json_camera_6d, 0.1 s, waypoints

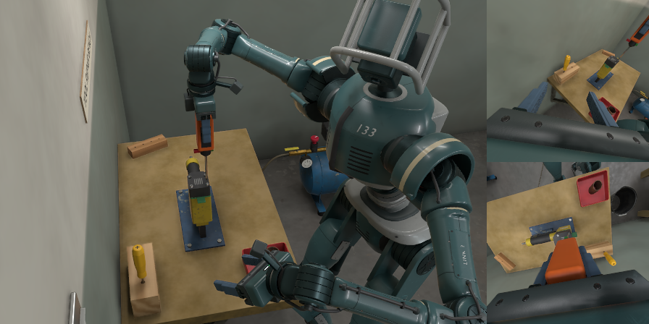R -98 -76 1340, 1 79 61, 20 60 -78, 42. L -17 222 1051, -66 5 75, 64 -48 60, 76. Base. Camera 1147, -1 -79 -61
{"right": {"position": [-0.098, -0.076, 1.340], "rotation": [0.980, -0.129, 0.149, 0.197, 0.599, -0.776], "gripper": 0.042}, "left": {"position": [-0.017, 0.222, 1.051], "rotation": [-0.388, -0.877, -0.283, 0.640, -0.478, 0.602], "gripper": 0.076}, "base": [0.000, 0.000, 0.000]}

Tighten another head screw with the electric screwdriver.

{"right": {"position": [-0.099, -0.070, 1.343], "rotation": [0.979, -0.137, 0.151, 0.203, 0.595, -0.778], "gripper": 0.032}, "left": {"position": [-0.018, 0.222, 1.052], "rotation": [-0.388, -0.878, -0.279, 0.643, -0.475, 0.601], "gripper": 0.076}, "base": [0.000, 0.000, 0.000]}
